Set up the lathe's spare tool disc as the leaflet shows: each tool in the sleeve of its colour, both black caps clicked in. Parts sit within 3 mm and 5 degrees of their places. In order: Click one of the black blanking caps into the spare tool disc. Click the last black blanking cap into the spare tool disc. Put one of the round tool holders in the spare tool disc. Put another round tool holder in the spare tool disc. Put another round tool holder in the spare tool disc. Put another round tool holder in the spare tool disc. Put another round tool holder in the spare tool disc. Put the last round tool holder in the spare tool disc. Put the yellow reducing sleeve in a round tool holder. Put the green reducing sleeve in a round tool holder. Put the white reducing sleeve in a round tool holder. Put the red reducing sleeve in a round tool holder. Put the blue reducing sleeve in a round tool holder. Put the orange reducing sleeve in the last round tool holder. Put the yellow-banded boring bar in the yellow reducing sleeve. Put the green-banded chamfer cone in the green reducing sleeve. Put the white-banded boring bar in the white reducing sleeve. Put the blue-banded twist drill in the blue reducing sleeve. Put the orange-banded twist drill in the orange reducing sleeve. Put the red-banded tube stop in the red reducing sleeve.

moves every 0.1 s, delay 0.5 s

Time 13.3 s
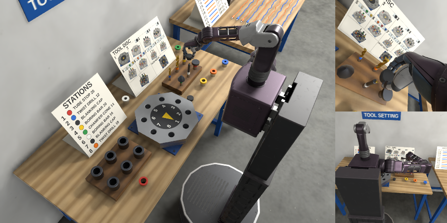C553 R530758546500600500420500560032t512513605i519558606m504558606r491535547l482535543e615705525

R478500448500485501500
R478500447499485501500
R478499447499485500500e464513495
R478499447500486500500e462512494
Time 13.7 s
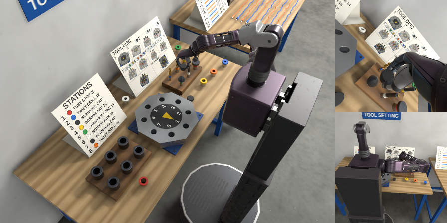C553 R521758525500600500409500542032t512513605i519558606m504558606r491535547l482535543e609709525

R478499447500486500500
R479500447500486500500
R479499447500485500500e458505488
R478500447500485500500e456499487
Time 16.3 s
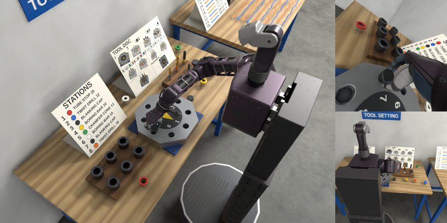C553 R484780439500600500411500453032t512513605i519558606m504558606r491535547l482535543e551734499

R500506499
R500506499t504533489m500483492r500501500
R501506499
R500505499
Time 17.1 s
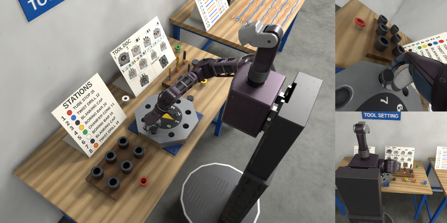C553 R483784439500600500411500454032t512513605i519558606m504558606r491536547l482535543e551735497

R501507499
R501508499
R501510499
R501512499
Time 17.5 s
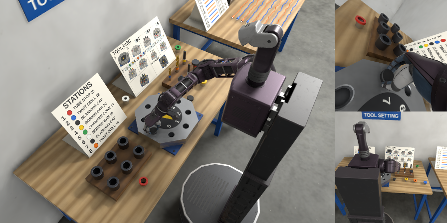C553 R483787439500600500411500454032t513513604i519558606m505558605r491536547l482535543e551736496

R501514499
R500500499
R500500500500500499500
hold
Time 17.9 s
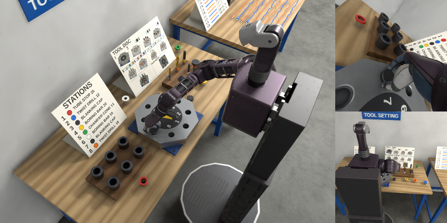C553 R482787439499600500411499454032t512513604i519557605m505557605r491536547l482535543e552737496

R501501499
hold
hold
R501499499
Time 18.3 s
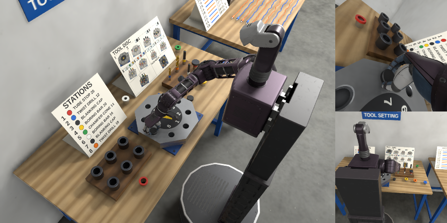C553 R482787439500600500411500454032t512512604i519557605m505557604r491536547l482535543e551737496

R502497499
R501497499
hold
hold
R501496499t501518497i499491497m500492497
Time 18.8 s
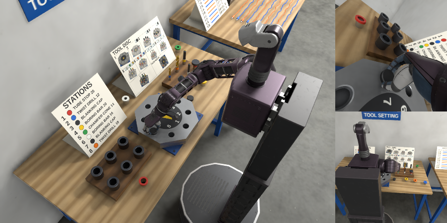C553 R482787439500600500411500454032t513512604i519556605m505557604r491536547l482535543e551737496

R501494499t500499500i500499500m500499500
R501490499t500498500i500502500m500502500
R502485500500501500500t500496500i500504500m500503500
R505485505500503500500t500492500i500513500m500511500r500500501l500500501
R509486512500506500500t500491500i500517500m500516500r500500503l501498502
R517490523501510500500t500494500i500513500r500499504l500498504
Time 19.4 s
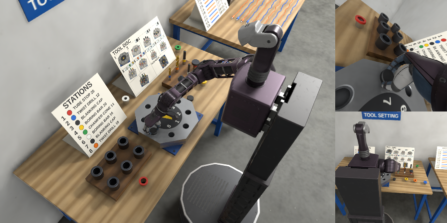C553 R482787439500600500411500453033t513512604i519557606m505558605r491536547l482535543e552737496

R525495533501514499500t500498500r500497504l500499503
R531499541500516499500r500498504l500500502
R534500545500518500500t500501500m501501500r500499504l500500503e544498526
R534500546500518500500l500500502
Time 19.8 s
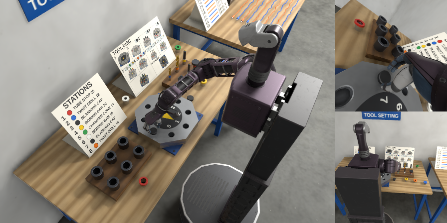C553 R483782440500600499411499455042t513508604i519562606m505562605r491536547l482535543e552735498

R534500547501519500500
R534500547501519499500r500500501l501500501
R534501546500518499500
R534501546500518500500i501500499
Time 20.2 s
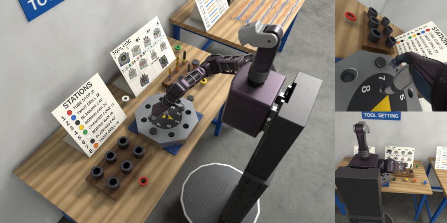C553 R492779453500600500404500472060t512502604i519575606m505575605r492534552l482533546e564735506

R534500546500518500500l500500501e545480512
R530500541501517500500e538479510
R525500534501514499500
R518500526500510499500
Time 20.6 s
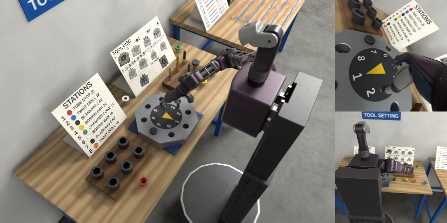C553 R507779472500600500400500498059t512503604i519575606m506575605r492534555l482533549e583733515

R512500517500507500500
R506500508
R502500502
hold
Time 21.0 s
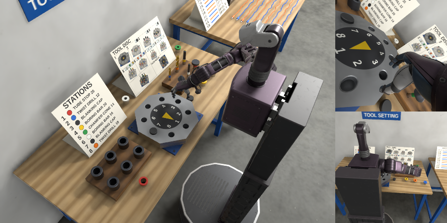C553 R521779491499600500403499523059t512503604i520575605m506575605r492534556l482533550e601726520

hold
hold
hold
hold
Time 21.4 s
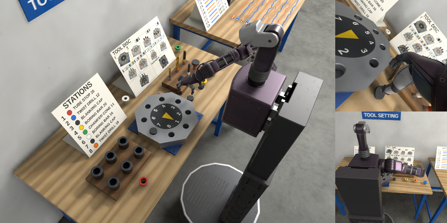C553 R526779499499600500406499534059t512503604i520575605m506575605r492534556l482533550e608722521

R499501499
hold
R500500499
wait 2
B500503500
B500512500
B500524500
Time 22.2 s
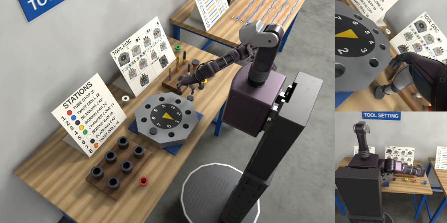C553 R526780499500600500406500533059t512503604i520575605m506575605r492534556l482533550e608722521

B500538499
B500548499
B500557499
B500562499
B501565499
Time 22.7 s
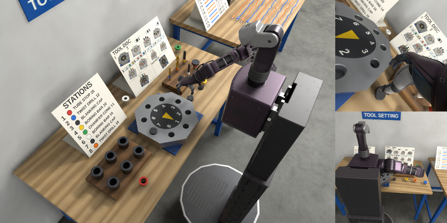C553 R525780497499600500406499534059t512503604i520575605m506575605r492534556l482533550e607722519

B501566499
B500562499
B500556499
B500547500
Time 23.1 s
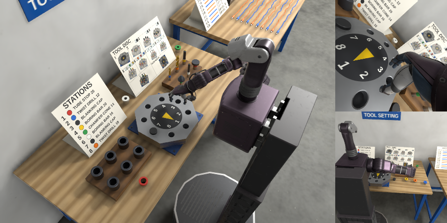C553 R514780479500600500406499534059t512503604i520575605m506575605r492534556l482533550e597722503

B500536500
B500523500
B500511500
hold
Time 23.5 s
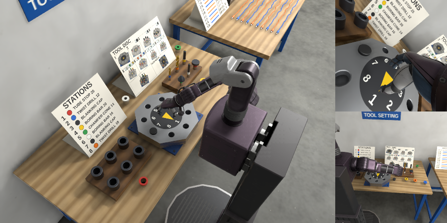C553 R499780456500600500406500534059t512503604i520575605m506575605r492534556l482533550e583722481

hold
hold
hold
hold
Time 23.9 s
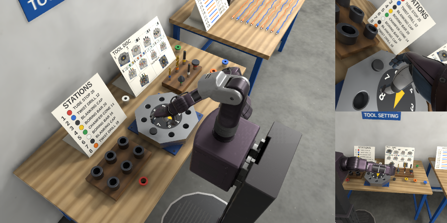C553 R492780445500600501406500534059t512503604i520575605m506575605r492534556l482533550e574722467

R504500505500502500500
R510500513500505500500
R517500524500509500500
R522499531500512500500
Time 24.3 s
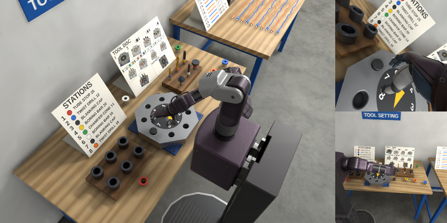C553 R492780446500600500406500534059t512503604i520575605m506575605r492534556l482533550e574722467

R527500537500514500500
R529500541500516500500
R531500543500516500500
R530499543501516500500
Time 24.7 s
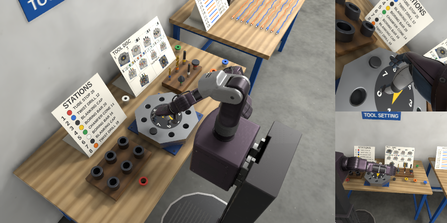C553 R495780449500600500408500538059t512503604i520575605m506575605r492534556l482533550e576720467

R531499543501516500500
R530500542500516499500
R530500543500516499500
R530502542500516500500
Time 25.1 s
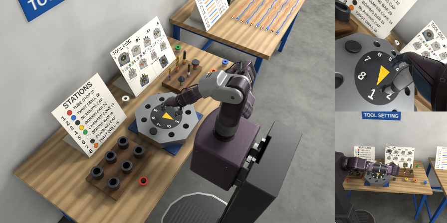C553 R506780465499600500417500556059t512503604i520575605m506575605r492534556l482533550e586712467

R530505541500516500500
R528510539501516500500
R522518532501514500500
R516524524500512500500
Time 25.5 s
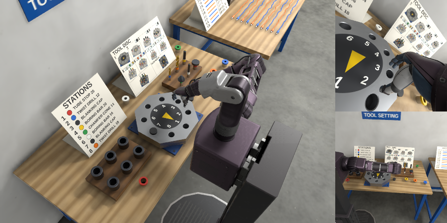C553 R519780483500600500432500574059t512503604i520575605m506575605r492534556l482533550e593703466

R509524513500509499500
R504519504501506499500
R500512500
R499506499
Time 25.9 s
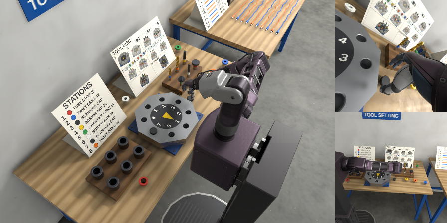C553 R531783500499600500451500587059t512503604i520575605m506575605r492534556l482533550e596698466

hold
hold
hold
R499505499
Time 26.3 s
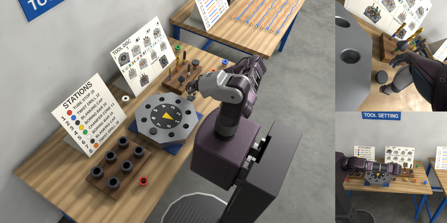C553 R535792505500600500461500592059t512503604i520575605m506575605r492534556l482533550e594704466

R499511499
R499514498
R499512499
R499507499
hold
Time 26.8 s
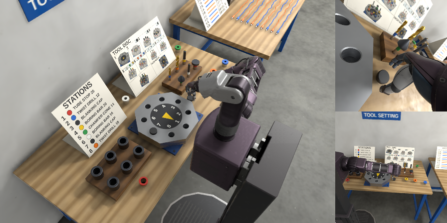C553 R535793505500600500461500592059t512503604i520575605m506575605r492534556l482533550e593706466

hold
hold
hold
hold
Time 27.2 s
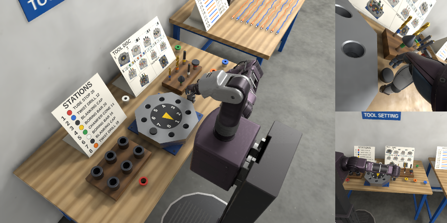C553 R534798505500600500461500592059t512503604i520575605m506575605r492534556l482533550e592709465

R499499500
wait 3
Rt500513500i500486500m500488500
R500499499
Rt500512500i500487500m500488500
Rt500510500i500488500m500488500
Rt500503500i499498500m500497500
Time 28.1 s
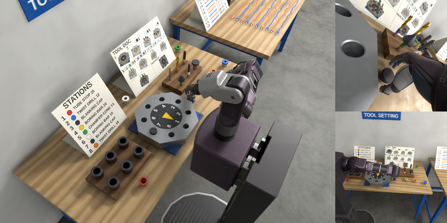C553 R534798505500600500461500592059t512503604i520575605m506575605r492534556l482533550e591710465

Rt502516497i498494499m499494498r500500498l500500499
Rt503529491i498490497m499490495l501500498
Rt503532489i498486496m499487494r500500497
R499496499t503533488i498482495m500483494l501500498
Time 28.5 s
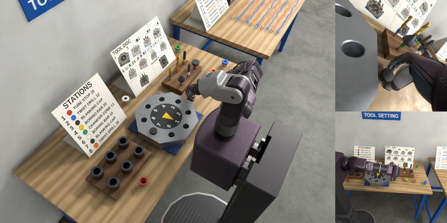C553 R534798505500600500461500592036t512514604i520562605m506563605r492534556l482533550e591710465

R499490499i498481495r500500498l500500498
R500482500t503528490r500500498l500500498
R500476500t502513495i500490497m499490497r500500498l500500498
R497465498t500503501i500494499m500496500r500500498
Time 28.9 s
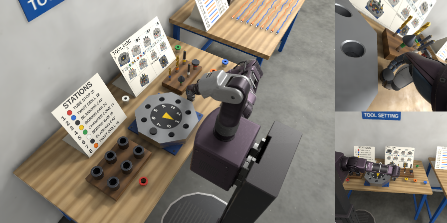C553 R534798505500600500461500592033t513516604i520561605m505562605r492534554l482533549e591710465

R494458494m500497500r500500498l500501498
R492464493t499484507i501507503m501508505r500500504l500500504
R495480495t499484506i501507502l500499504
R498495498
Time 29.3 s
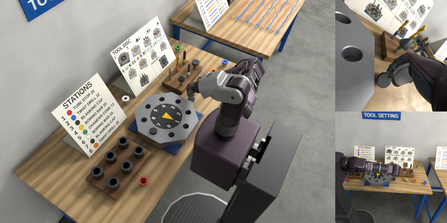C553 R534793505500600500461500592000t514542596i518548602m505547600r492533551l482533546e593707466

hold
Rt500497500i500501500m500502500r500500501l500500501
R501499502500501500500t500486500i500513500m500513500
R504500507500503500500t500478500i500521500m500519500
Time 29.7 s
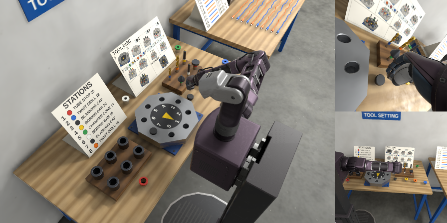C553 R532779503500600501461499592001t514535602i520549605m505549604r492533552l482533547e596698466

R505505510500504500500m500519500
R504514508500505500500
R502522505500507500500
R501526502501508500500
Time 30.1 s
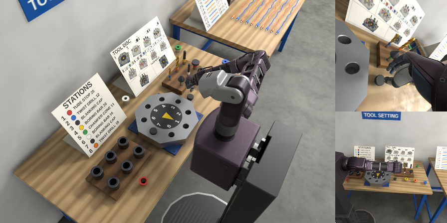C553 R532778503500600500461500592016t513525604i520554605m506554605r492533555l482533549e596697466

R500524500501507500500
R500519499500504500500
R500513500
R500506500500501500500
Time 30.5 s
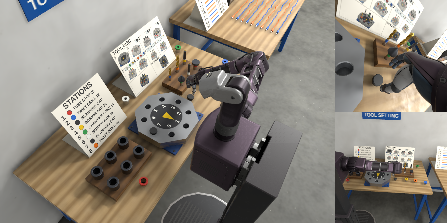C553 R534782507500600500467500594057t513504604i520574605m506574606r492533555l482533550e595699466

R500502499
hold
hold
R500505499
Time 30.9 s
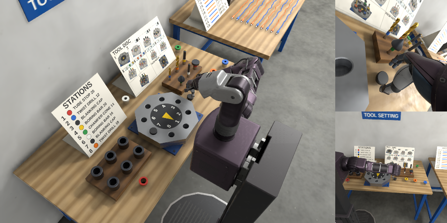C553 R534791507500600500475500597059t513503604i520575605m506575606r492533555l482533550e592706466

R500511499500500499500
R500514499
R500512499
hold
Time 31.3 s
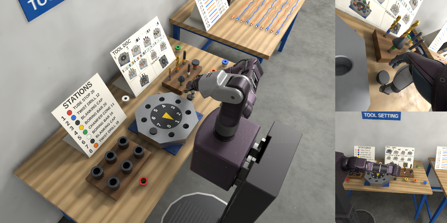C553 R534792507500600500475500597059t513503604i520575605m506575606r492533555l482533550e592708466

R500502499
hold
hold
hold
